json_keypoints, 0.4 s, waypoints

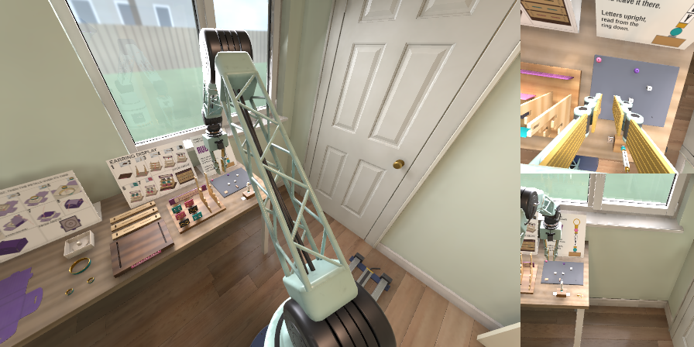R 909 -209 143, -2 0 -100, 1 -100 0, 26. Base. Camera 48 156 790, 62 -50 -60, -62 -78 0
{"arm": {"points": [911.3, -208.8, 263.2, 908.6, -186.1, 143.2, 908.9, -231.7, 143.3]}, "base": [0.0, 0.0, 0.000]}

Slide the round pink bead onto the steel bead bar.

{"arm": {"points": [984.6, -175.4, 219.0, 984.5, -152.7, 98.9, 984.8, -198.3, 99.0]}, "base": [0.0, 0.2, 0.000]}
